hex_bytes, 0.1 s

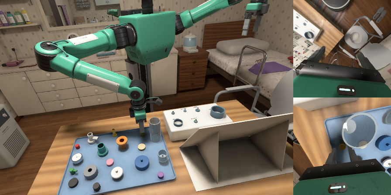R -65 517 557, 0 100 0, 15 1 -99, 39. L 506 165 824, 0 100 0, 78 0 62, 110. Base. Camera 579, -4 53 85, 100 8 0

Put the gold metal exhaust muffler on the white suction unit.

7FD803861800800800A56800800800800800800000800800800
